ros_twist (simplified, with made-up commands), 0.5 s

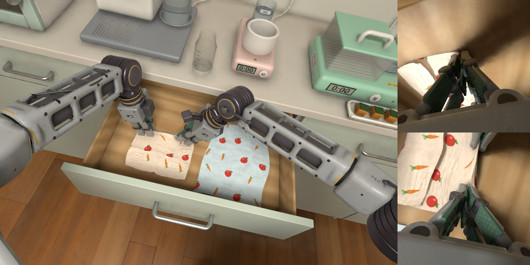R 583 335 711, 0 45 -89, 100 0 0, 3. L 584 463 705, 0 -21 -98, 100 -2 0, 3. Camera 188 304 1354, 55 -1 -83, 18 -98 13

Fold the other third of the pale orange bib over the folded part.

right_twist: {linear: {x: -0.001, y: 0.003, z: 0.009}, angular: {x: -0.01, y: -0.06, z: -0.01}}
right_gripper: {position: 0.005}
left_twist: {linear: {x: -0.001, y: -0.001, z: 0.008}, angular: {x: 0.00, y: -0.08, z: 0.00}}
left_gripper: {position: 0.005}
